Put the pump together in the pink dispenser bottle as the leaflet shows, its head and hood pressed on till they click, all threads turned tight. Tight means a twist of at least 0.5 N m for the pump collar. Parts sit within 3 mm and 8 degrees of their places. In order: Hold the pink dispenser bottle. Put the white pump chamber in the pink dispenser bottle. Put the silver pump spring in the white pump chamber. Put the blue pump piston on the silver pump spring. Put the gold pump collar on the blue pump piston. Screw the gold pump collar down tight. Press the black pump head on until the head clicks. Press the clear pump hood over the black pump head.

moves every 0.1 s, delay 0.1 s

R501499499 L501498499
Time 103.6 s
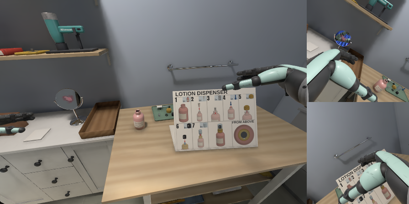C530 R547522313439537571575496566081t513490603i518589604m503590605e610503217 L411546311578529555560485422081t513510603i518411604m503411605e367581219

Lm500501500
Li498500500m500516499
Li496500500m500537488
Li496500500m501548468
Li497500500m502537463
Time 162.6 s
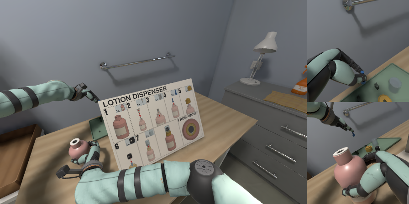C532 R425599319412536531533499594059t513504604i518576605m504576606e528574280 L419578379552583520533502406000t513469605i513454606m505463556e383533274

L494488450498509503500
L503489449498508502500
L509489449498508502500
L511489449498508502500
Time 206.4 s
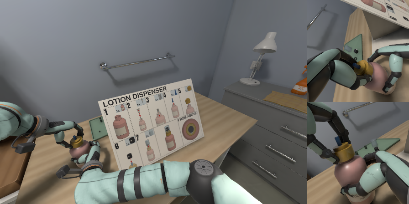C532 R425599320413536532534498594059t517504604i517576605m503576605e528574280 L423583321500600500446500416025t525478603i513436605m502444604e370528241

Rt501547486i500468495
Lt485463480i503531489m502509496
Li496530490
L503499497500503500500t485462481i495523494m501507497
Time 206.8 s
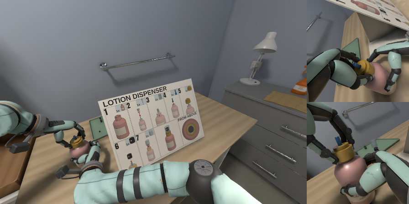C532 R425599319413536533535498594059t517504604i516576605m503575605e527574280 L423583321500600500442500419026t525480604i523435605m503446604e370528241

Lt485470488i496520496m501505498
Lt487486498i501506501m502496501
Lt490510503i501490501m502484502
Rt500547486m501485498 Lt491526501i502482499m503475501
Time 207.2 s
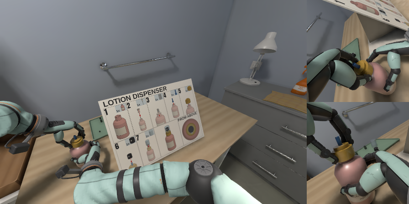C532 R425599320413536533535498594059t517504604i516576605m503575605e527574280 L423583321500600501441500419029t522478604i518432606m502442605e370528241

Lt495530499i502480498m502473501
Lt498524497m502480499
Lt499513497m501489499
hold
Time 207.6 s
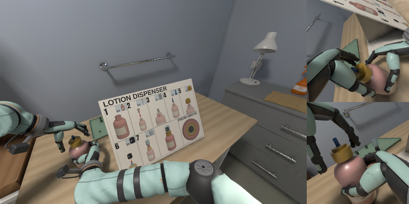C532 R425599319412536531533499594059t516504604i517576605m503576605e528574280 L423584320500600500440500420081t513507604i520412605m505414606e370528241

Li500499500
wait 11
Rt501547486
hold
hold
hold
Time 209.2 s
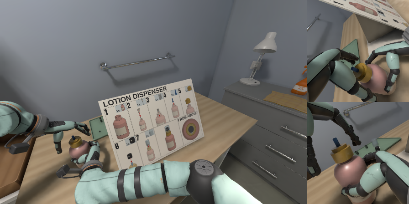C532 R425599319412536531533499594059t515504604i517576605m503576605e528574280 L423584320500600500440500420081t513510603i520412605m505411605e370528241

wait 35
Rt500547486m502484498
hold
hold
hold
hold
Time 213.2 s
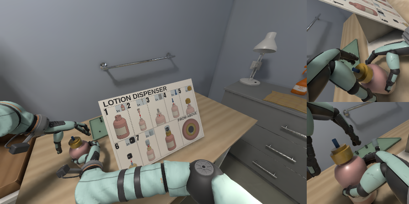C532 R425599319412536531533499594059t514504604i517576605m503576605e528574280 L423584320500600500440500420081t513510603i520412605m505411605e370528241

hold
hold
Rt504547486
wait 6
Rt505547486m500483497
hold
hold
hold
L501486499
L500474499t500492502i500503501m500502500
L499469501t500486502i500508501m500508500
L498469507t500484501i500512501m500512500
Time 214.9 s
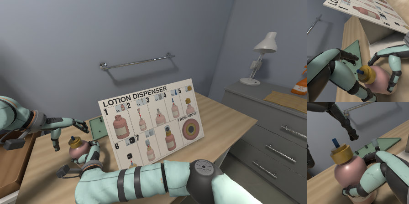C532 R425599319412536531533499594059t514504604i517576605m503576605e528574280 L423577320500600500440500420081t513507604i520413605m505412605e370527240

L491478521500499500500t500488500m500512500
Rt506547486 L484489535500498500500t500490500m500512500
L481501542500498500500t500489500i500505499m500512500
L480510544t500492500i500508499m500512500
